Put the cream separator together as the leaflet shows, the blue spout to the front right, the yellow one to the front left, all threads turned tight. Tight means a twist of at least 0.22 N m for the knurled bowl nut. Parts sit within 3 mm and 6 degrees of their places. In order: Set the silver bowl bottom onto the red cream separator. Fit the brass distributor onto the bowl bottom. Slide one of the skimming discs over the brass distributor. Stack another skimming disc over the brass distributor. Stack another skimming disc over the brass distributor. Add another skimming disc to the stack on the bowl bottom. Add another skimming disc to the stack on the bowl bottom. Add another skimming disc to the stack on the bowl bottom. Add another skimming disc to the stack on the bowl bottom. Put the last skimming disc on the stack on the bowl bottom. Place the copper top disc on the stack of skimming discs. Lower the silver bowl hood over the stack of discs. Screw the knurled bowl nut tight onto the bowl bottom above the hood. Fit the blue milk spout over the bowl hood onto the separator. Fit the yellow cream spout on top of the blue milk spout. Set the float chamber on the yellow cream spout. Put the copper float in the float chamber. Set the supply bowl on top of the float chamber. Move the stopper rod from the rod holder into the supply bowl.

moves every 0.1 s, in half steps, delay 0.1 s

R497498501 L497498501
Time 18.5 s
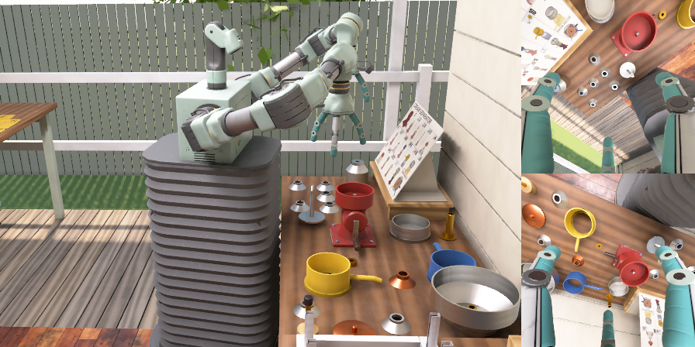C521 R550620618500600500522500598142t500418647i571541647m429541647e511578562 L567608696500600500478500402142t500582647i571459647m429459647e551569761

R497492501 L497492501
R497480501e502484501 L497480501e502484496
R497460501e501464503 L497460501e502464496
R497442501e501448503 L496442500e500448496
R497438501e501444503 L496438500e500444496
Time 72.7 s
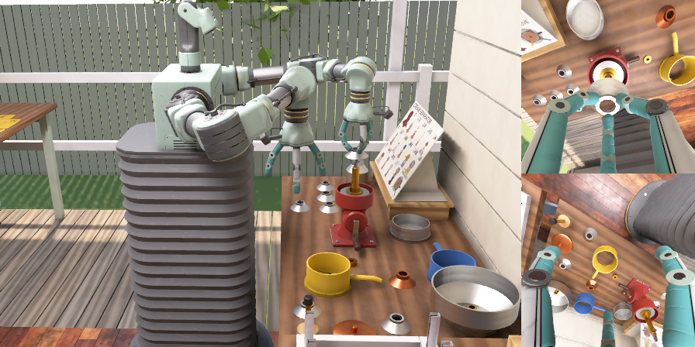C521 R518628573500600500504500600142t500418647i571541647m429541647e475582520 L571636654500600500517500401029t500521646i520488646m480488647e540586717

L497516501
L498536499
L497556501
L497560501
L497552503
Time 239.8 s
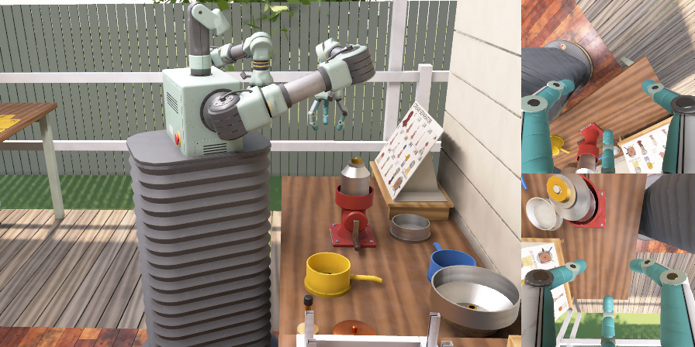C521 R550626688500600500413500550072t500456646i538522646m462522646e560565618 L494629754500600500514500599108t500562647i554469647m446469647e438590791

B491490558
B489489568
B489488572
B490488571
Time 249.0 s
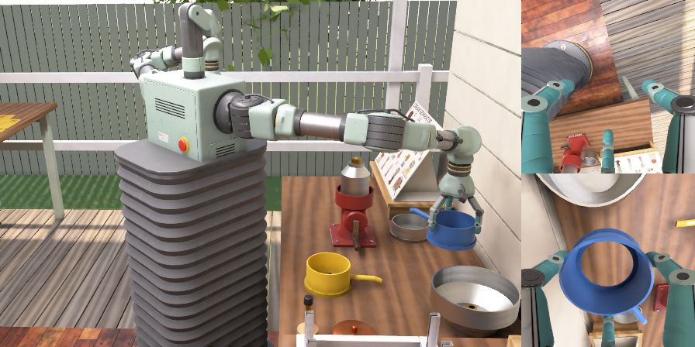C521 R629668592500600500418500557116t500431647i557533647m445533647e568593558 L450628752500600500479500598108t500562647i554469647m446469647e384590767

R471416527500452500500
R467420532500454500500
R464422534500454500500
R460426537502454501500
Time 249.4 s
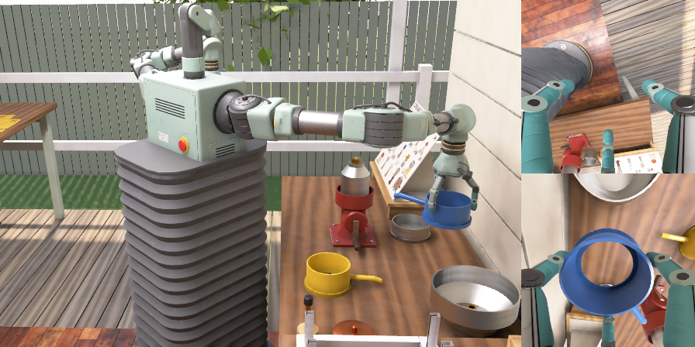C521 R624654597500600500405500532116t500431647i556533647m444532647e567589556 L450628752500600500479500598108t500562647i554469647m446469647e384590767

R459430541502452501500e500472504
R454434546499452502500
R451438549499454502500
R448442552500454500500
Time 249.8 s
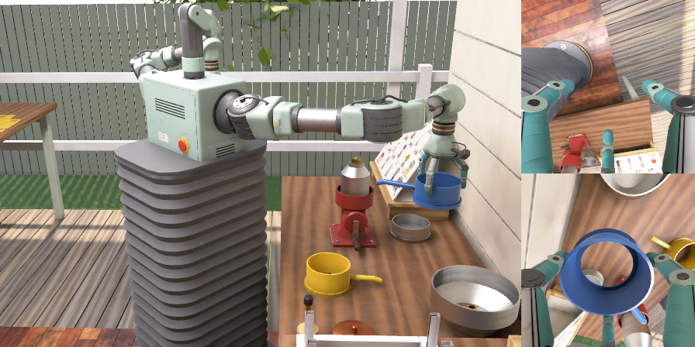C521 R618643604500600500400500504116t500431647i556533647m444532647e566585556 L450628752500600500479500598108t500562647i554469647m446469647e384590767

R448448552500454500500
R446452555500452500500
R443456556500454500500
R441462557501454503500
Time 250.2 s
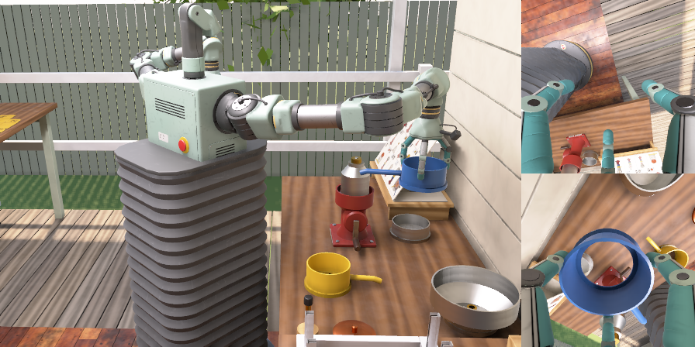C521 R609635613501600500403500477116t500431647i556533647m444532647e567581557 L450628752500600500479500598108t500562647i554469647m446469647e384590767

R440466559502454501500
R439470561500452500500i484491501m515492501
R439474561500452500500
R439476561499454502500
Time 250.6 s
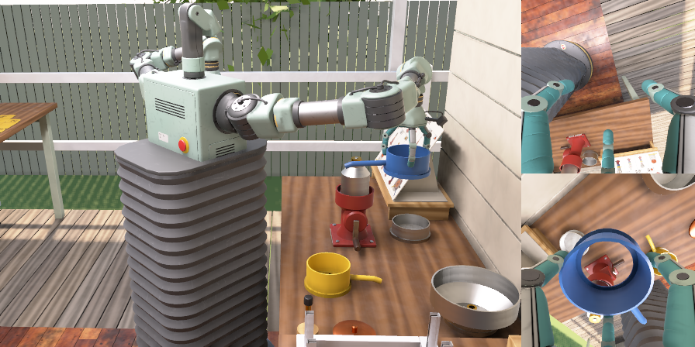C521 R599630624501600500413501451116t500431647i556533647m445533647e568578561 L450628752500600500479500598108t500562647i554469647m446469647e384590767

R439480561499454502500e511470540
R438484563502454501500
R438486563502454501500
R437488562502454501500
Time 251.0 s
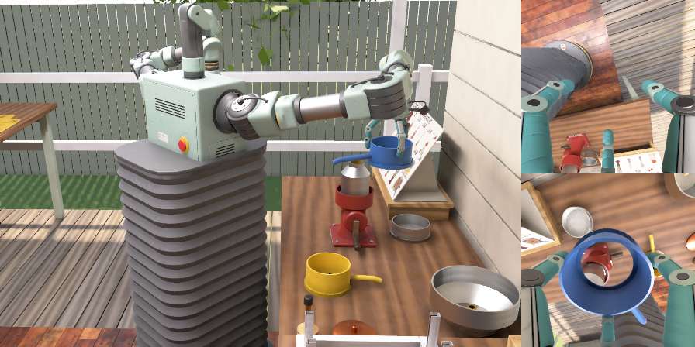C521 R589627635500600500430500429116t500431647i556533647m445533647e570574568 L450628752500600500479500598108t500562647i554469647m446469647e384590767

R437492562500454500500
R437496562500452500500
R438498563500452500500
R443504558500458500500
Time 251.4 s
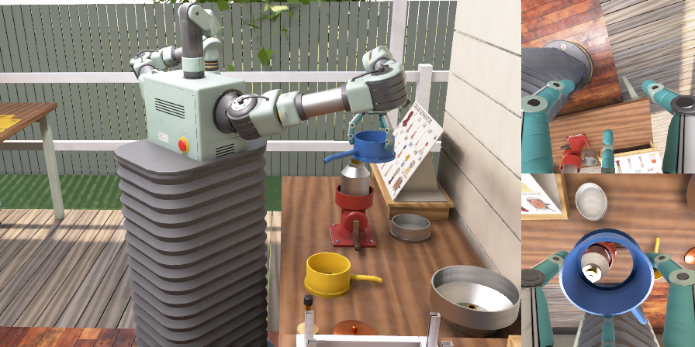C521 R579626645501600500452500412116t500431647i556533647m445533647e572570577 L450628752500600500479500598108t500562647i554469647m446469647e384590767

R452516547501468503500
R464518533502480501500
hold
R491502505
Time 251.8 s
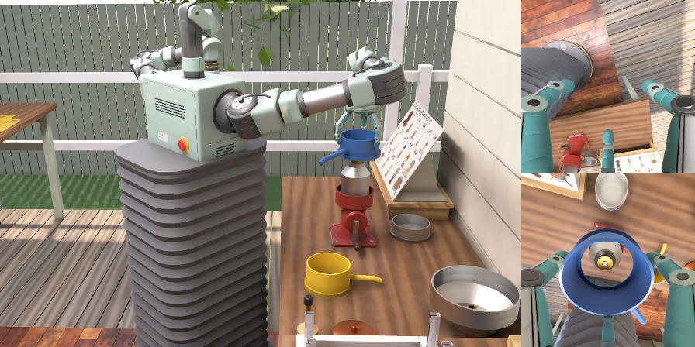C521 R571629654500600500469500405116t500431647i556533647m445533647e574570583 L449628752500600500479500598108t500562647i554469647m446469647e384590767

hold
R499498497499500502500
hold
hold
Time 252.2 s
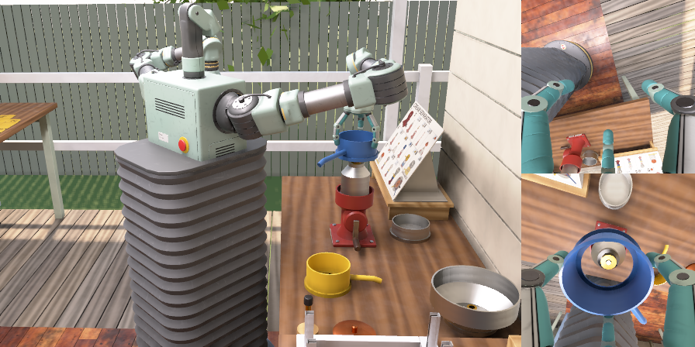C521 R571629654500600500469500405116t500431647i556533647m445533647e574570583 L449628752500600500479500598108t500562647i554469647m446469647e384590767

hold
hold
Rm515493501
R500498496
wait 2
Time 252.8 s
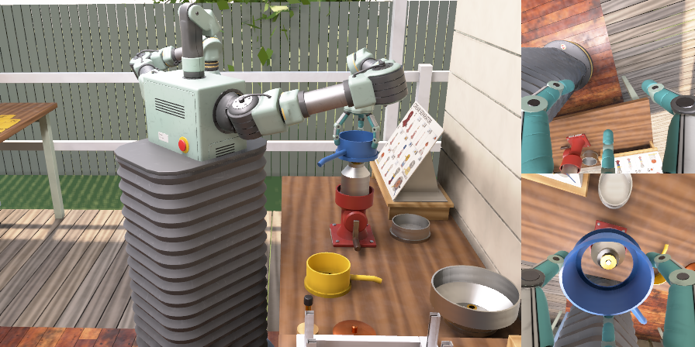C521 R571629654500600500469500405116t500432647i556533647m445533647e574570583 L449628752500600500479500598108t500562647i554469647m446469647e384590767

hold
R497512497500504500500
R498528495500508500500
R498546495500510500500
